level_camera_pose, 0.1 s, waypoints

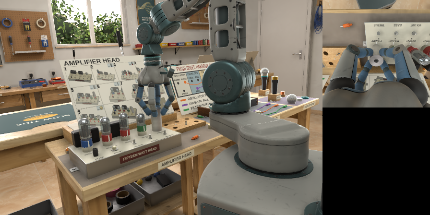R -32 189 807, 0 100 -1, -99 0 14, 31, tips 0 -24 157, 24 0 157, 0 25 157, -25 0 156. Base. Camera 306, -1 22 98, 100 7 0
R492547452500600499401500514031t500500500i500500500m500500500r500500500 B500500500

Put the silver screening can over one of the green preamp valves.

R492546452500600499401500514022t500500499i499500500m500501500r500500499
